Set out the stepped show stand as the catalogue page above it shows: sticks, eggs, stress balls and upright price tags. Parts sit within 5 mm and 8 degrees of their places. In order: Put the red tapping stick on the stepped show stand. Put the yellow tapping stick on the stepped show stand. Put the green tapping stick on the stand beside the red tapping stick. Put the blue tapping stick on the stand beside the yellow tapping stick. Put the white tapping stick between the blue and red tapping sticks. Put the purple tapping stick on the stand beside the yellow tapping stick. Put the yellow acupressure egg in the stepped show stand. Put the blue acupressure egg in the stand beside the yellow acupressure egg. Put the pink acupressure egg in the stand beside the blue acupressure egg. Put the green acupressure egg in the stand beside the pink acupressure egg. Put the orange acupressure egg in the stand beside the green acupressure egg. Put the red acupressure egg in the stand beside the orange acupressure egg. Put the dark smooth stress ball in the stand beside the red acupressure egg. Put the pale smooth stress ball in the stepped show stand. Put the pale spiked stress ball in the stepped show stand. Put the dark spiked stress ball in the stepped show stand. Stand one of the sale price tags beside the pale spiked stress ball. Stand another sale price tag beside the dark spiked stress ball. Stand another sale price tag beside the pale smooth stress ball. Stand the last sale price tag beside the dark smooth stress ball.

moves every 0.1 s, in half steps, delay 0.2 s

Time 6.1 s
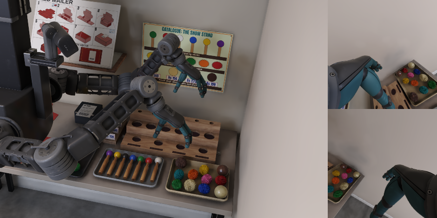C532 R521700517499600500598501479096t515488623i521606624m504606625r487607622e434685465 L541698597499600500402499521096t515512623i521394624m504394625r487393622e474717641

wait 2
Li501500500r500511501
Li502500500m501500500r500542494
Li502500500m502500500r502563467
Lr503549448
Lr502522457
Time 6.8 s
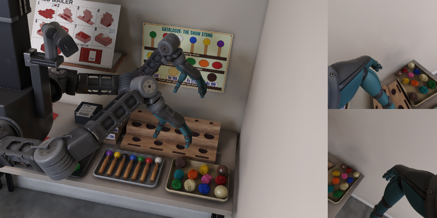C532 R521700517499600500598501479096t515488623i521606624m504606625r487607622e434685465 L541698597499600500402499521096t515512623i522395624m505394625r487425619e474717641

Lr501503478
Lr500500492
Lr500499496
R500498500 L500498500
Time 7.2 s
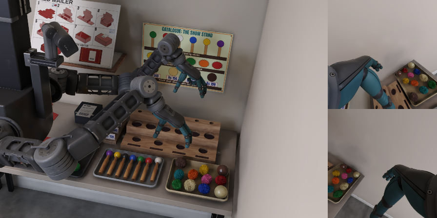C532 R521700517499600500598501479096t515488623i521606624m504606625r487607622e434685465 L541698597499600500402499521096t515512623i523394624m506394625r490461569e474717641

R500494500e500494500 L500494500e500494500
R500486500e500486500 L500486500e500486500
R500478500e500478500 L500478500e500478500
R500472500e500472500 L500472500e500472500
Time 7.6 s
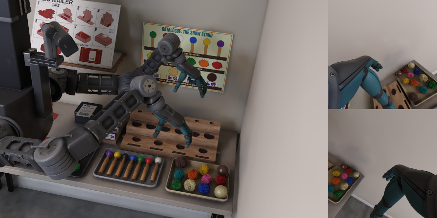C532 R521698517499600500598501479096t515488623i521606624m504606625r487607622e434684465 L541697597499600500402499521096t515512623i523394624m506394625r490460566e474716641

R500466500e500466500 L500466500e500466500
R500460500e500460500 L500460500e500460500
R500454500e500456500 L500454500e501454498
R500448500e501450503 L500448500e501448498
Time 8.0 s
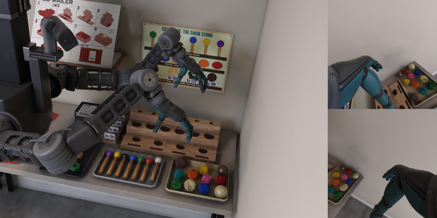C532 R521692517499600500598501479096t515488623i521606624m504606625r487607622e434677465 L541690597499600500402499521096t515512623i523394624m506394625r490460566e474709641

R500444500e501448503 L500444500e501446498
R500448500e499450502 L500448500e501448498
R500454500e500454500 L500454500e500454500
R500456500e500456500 L500456500e500456500
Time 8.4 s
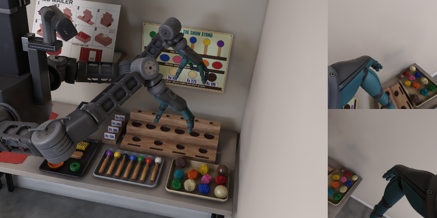C532 R521682517499600500598501479096t515488623i521606624m504606625r487607622e434670465 L541680597499600500402499521096t515512623i523394624m506394625r490460566e474701641

R500456500e500456500 L500458500e500458500
R500456500e500456500 L502458501e500458500
R500456500e500456500 L500456500e500456500
R500456500e500456500 L500456500e500456500
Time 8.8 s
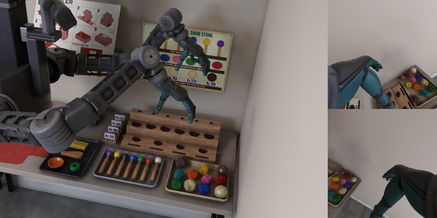C532 R521672517499600500598501479096t515488623i521606624m504606625r487607622e434658466 L541670597499600500402499521096t515512623i523394624m506394625r490460566e474690640

R500456500e500456500 L500456500e500456500
R500458500e500456500 L500458500e500456500
R500458500e500458500 L500458500e500456500
R500460500e500460500 L500460500e500458500
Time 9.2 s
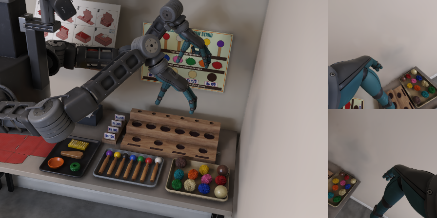C532 R521664517499600500598501479096t515488623i521606624m504606625r487607622e434652466 L541662597499600500402499521096t515512623i523394624m506394625r490460566e474683640

R500458500e500460500 L500458500e500458500
R500458500e500458500 L500456500e500458500
R500458500e500458500 L500456500e500458500
R500462500e501460498 L500462500e500460500
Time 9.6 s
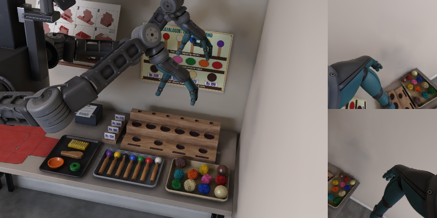C532 R521655517499600500598501479096t515488623i521606624m504606625r487607622e434643466 L541654597499600500402499521096t515512623i523394624m506394625r490460566e474675640

R500456500e500456500 L500458500e500458500
R500456500e500454500 L500456500e500456500
R500456500e500454500 L500456500e500456500
R500456500e500454500 L500456500e500454500
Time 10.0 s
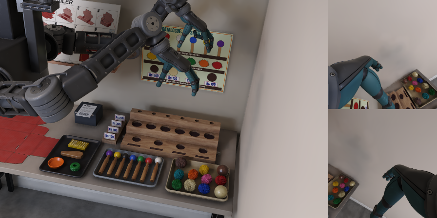C532 R521647517499600500598501479096t515488623i521606624m504606625r487607622e434635466 L541645597499600500402499521096t515512623i523394624m506394625r490460566e474666640

R500454500e500456500 L500456500e500454500
R500452500e500454500 L500452500e500452500
R500452500e500454500 L500452500e500452500
R500456500e500454500 L500454500e500454500
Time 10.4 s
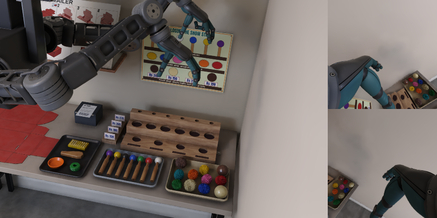C532 R521637517499600500598501479096t515488623i521606624m504606625r487607622e434623466 L541635597499600500402499521096t515512623i523394624m506394625r490460566e474655640

R500456500e500456500 L500456500e500456500
R500456500e500456500 L500456500e500456500
R500454500e500454500 L500454500e500454500
R500456500e500454500 L500456500e500456500
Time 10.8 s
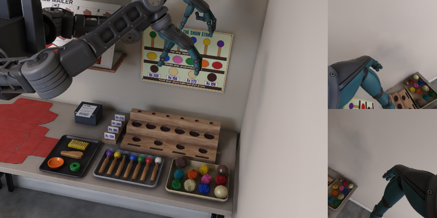C532 R521629517499600500598501479096t515488623i521606624m504606625r487607622e434616466 L541627597499600500402499521096t515512623i523394624m506394625r490460566e474648640

R500456500e500456500 L500458500e500458500
R500456500e500456500 L500458500e500456500
R500454500e500456500 L500456500e500454500
R500454500e500454500 L500454500e500454500
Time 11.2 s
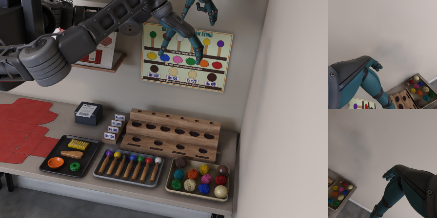C532 R521618517499600500598501479096t515488623i521606624m504606625r487607622e434605466 L541617597499600500402499521096t515512623i523394624m506394625r490460566e474637640

R500456500e500456500 L500454500e500454500
R500458500e500456500 L500456500e500456500
R500458500e500456500 L500456500e500456500
R500458500e500458500 L500458500e500458500
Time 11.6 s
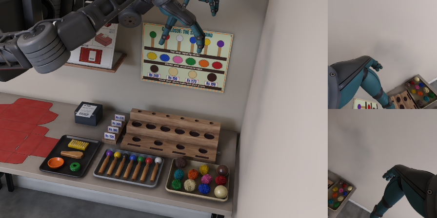C532 R521609517499600500598501479096t515488623i521606624m504606625r487607622e434596466 L541608596499600500402499521096t515512623i523394624m506394625r490460566e474627641

R500462500e501460498 L500462500e499462502
R500470500e500464496 L500472500e498468504
R500476500e500472496 L500478500e499476502
R501484498e501484498 L500484500e502486501
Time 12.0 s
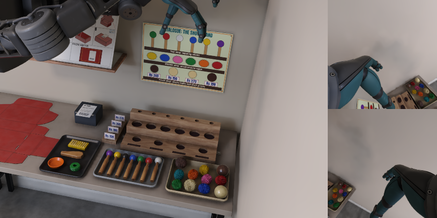C532 R521603517499600500598501479096t515488623i521606624m504606625r487607622e434590465 L541601597499600500402499521096t515512623i523394624m506394625r490460566e474621641

Re500492500 Le500492500
hold
hold
hold
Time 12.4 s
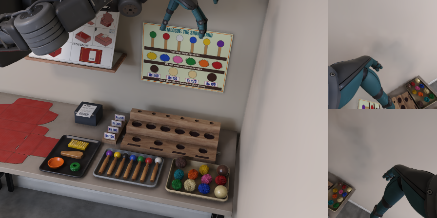C532 R521600517499600500598501479096t515488623i521606624m504606625r487607622e434585465 L541598597499600500402499521096t515512623i523394624m506394625r490460566e474618641

R500496500 L500496500
R500486500e499488502 L500486500e500486500
R499472502e500472500 L500472500e500472500
R500460500e500460500 L500458500e500460500
R500458500e500458500 L500458500e500460500
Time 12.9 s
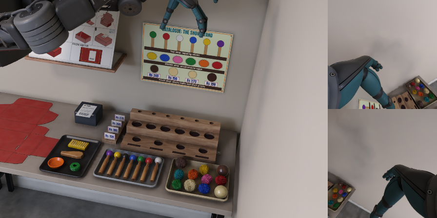C532 R521598517499600500598501479096t515488623i521606624m504606625r487607622e434585465 L541597596499600500402499521096t515512623i523394624m506394625r490460566e474617641

R500470500e500470500 L500472500e500470500
L500486500
R500498500
L500500500
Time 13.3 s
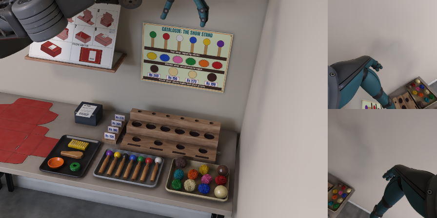C532 R521591517499600500598501479096t515488623i521606624m504606625r487607622e434577465 L541590597499600500402499521096t515512623i523394624m506394625r490460566e474609641

hold
hold
R490506498 L500496500t500498501i500503501m500502500
R477514492 L500494500t500488501i500515501m500512500
R456528486 Lt500489501
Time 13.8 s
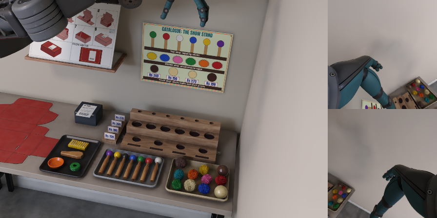C532 R521591517499600500598501479096t515488623i521606624m504606625r487607622e433577464 L542590597499600500402499521096t515512623i523395624m506394625r490460566e474609641

R437540480 Lt500487500i501511500m500512500
R420552475 Lt500488500i501510500m500512500
R412556471 Lt500487500i500511500m500512500
R408558472 Lt500486500i500511500m500512500
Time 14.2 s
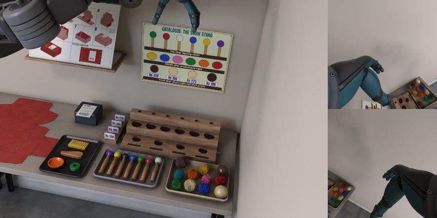C532 R511598514500600500598500479096t515488623i521606624m504606625r487607622e427582454 L541589597499600500402499521073t515498624i524411626m506408625r490460566e474608641

R408558472 Lt500488500i500512500m500512500
R408560472 Lt500490500i500512500m500512500
R408558470 Lt500491500i500512500m500512500
R408558470 Lt500491500i500507500m500507500
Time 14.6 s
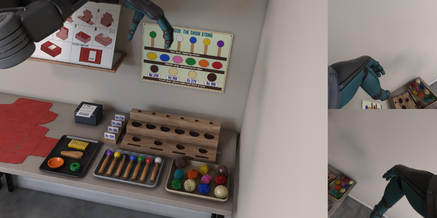C532 R492609508500600500598500479096t515488623i521606624m504606625r487607622e414588441 L542589597499600500402499521041t515482624i524426626m506424625r490460566e474608641

R410558471 Lt500495500i500504500m500505500
R415554475 Lt500496500m500504500
R425548477 Lt500498499i500503499m500502499
R444534483 Lt501490497i499506498m500505498r500500498
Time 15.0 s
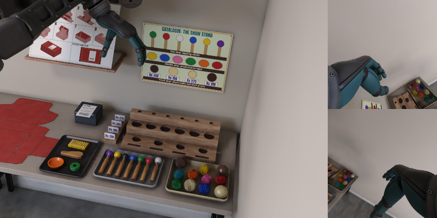C532 R474621502500600500598500479096t515488623i521606624m504606625r487607622e398594431 L542589597499600500402499521023t515473624i524436626m506434626r490460566e474608641

R465522490 Lt500497499i500502499m500502499r500501500
R484510496 Lt500493498i499503499m500504499r500500499
Lt501489497i499505499m500505498r500500497
Lm500505498
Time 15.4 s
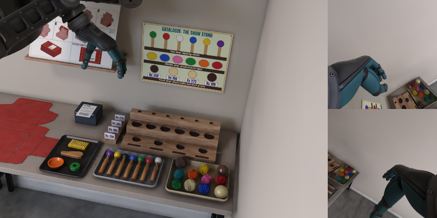C532 R464627499500600500598500479096t515488623i521606624m504606625r487607622e390596429 L541589597499600500402499521012t516466623i523440624m506438624r490460565e474608641

Lt499508503i501495502m501496502r500500502
hold
Li501494501
L502508496500502500500
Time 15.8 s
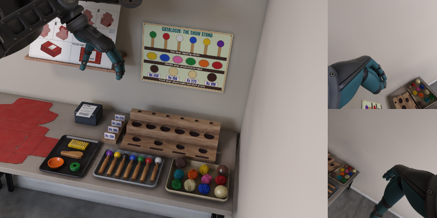C532 R463628499499600500598501479096t515488623i521606624m504606625r487607622e389596428 L542589597499600500402499521008t516463623i523440625m506440624r490460564e474608641

L507522490500506500500
L511540483500512500500
L516558478497516501500
L518576473497520501500
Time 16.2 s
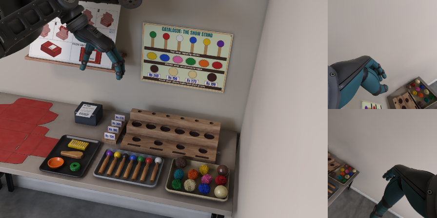C532 R463628499499600500598501479096t515488623i521606624m504606625r487607622e389596428 L542591596499600500403499523018t515470624i524437625m507437625r490460566e474609641

L521590466496524500500
L519606460496526500500
L515620459494528500500
L510632456490530498500
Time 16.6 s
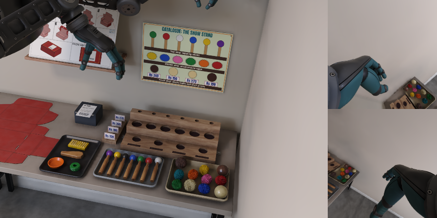C532 R463628499499600500598501479096t515488623i521606624m504606625r487607622e389596428 L546608589499600498407499538018t515470625i524437625m507437625r490460566e472621640

L503642456488530497500e465588496
L495650455486530496500e457592495
L486654455484528496500
L479658458483526495500
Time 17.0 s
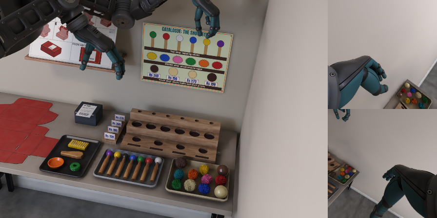C532 R463628499499600500598501479096t515488623i521606624m504606625r487607622e389596428 L547635580499600492417503556018t515470625i524437625m507437625r490460566e465639640

L470656463483522495500
L461654468481518494500
L454650474481514494500
L448644480482510492500e418574504
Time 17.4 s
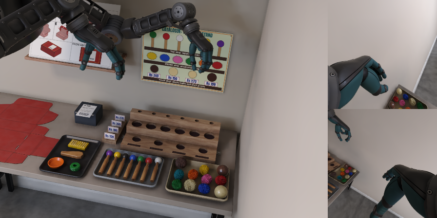C532 R463628499499600500598501479096t515488623i521606624m504606625r487607622e389596428 L543663572499598482427512567018t515470625i524437625m507437625r490460566e456652641

L445634486484506491500e414568503
L442626493484502491500
L442616499488498493500
L442604504490496493500
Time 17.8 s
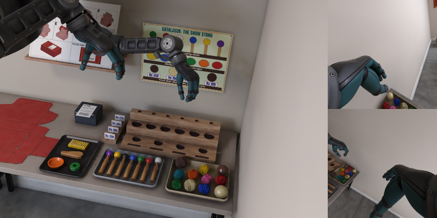C532 R463628499499600500598501479096t515488623i521606624m504606625r487607622e389596428 L533692567503595470433524571018t515470625i524437625m507437625r490460566e440666642

L443592506492496494500
L448582510492494494500
L451570512495494496500e438522504
L459556511497494497500
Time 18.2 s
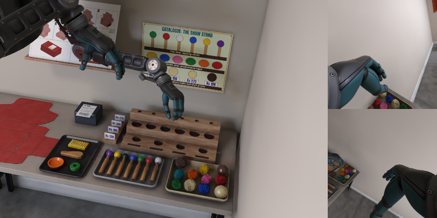C532 R463628499499600500598501479096t515488623i521606624m504606625r487607622e389596428 L521713568508593463434533567018t515470625i524437625m507437625r490460566e425674645

L467542510497494497500
L476530510499496497500
L484520506501498498500
hold
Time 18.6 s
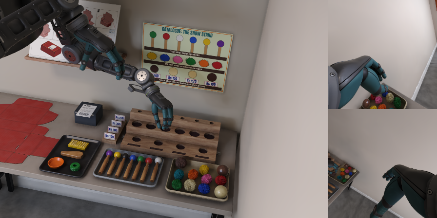C532 R463628499499600500598501479096t515488623i521606624m504606625r487607622e389596428 L513725570512591460432537563018t515470625i524437625m507437625r490460566e414678646

hold
hold
B501500498
B507500490
B516500477
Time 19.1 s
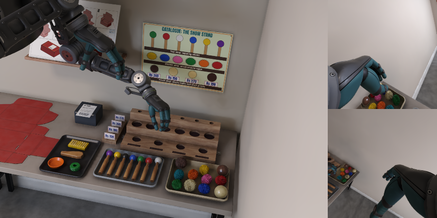C532 R463628499499600500598501479096t515488623i521606624m504606625r487607622e389596428 L511728571513591461432537563018t515470625i524437625m507437625r490460566e412678646

B527501462
B536502449
B545503438
B551505430
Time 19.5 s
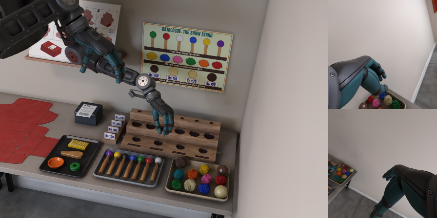C532 R465628491499600500596501472096t515488623i521606624m504606625r487607622e385596426 L518728559510591460436537568018t515470625i524437625m507437625r490460566e428678641

B555508424
B557512420
B557515419
B555518421
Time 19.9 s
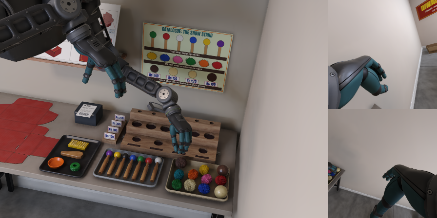C532 R468628471499600500589501454096t515488623i521606624m504606625r487607622e377596423 L534728527502591459451537579018t515470625i524437625m507437625r490460566e463678625

B550519426
B544520433
B536519443
B527516454
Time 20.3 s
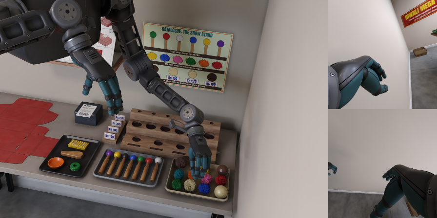C532 R469628455500600500578501437096t515488623i521606624m504606625r487607622e371596426 L544727498494591459467537587018t515470625i524437625m507437625r490460566e489678610

B519511468
B510506482
hold
hold
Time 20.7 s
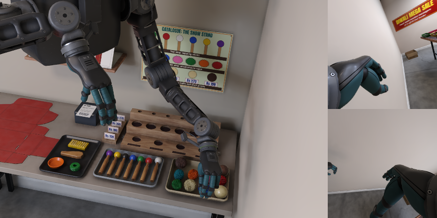C532 R468628446499600500568501427096t515488623i521606624m504606625r487607622e367596431 L548727477488591460480537591018t515470625i524437625m507437625r490460566e511678596

hold
hold
hold
hold
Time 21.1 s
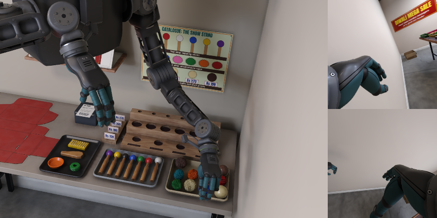C532 R467628446499600501568501427096t515488623i521606624m504606625r487607622e366596431 L548728477488591460480537591018t515470625i524437625m507437625r490460566e510678596

hold
L497502501
L491506505495498502500
L483514510492494503500
L475522518487488505500e477504529
L468528524484484506500e470504540
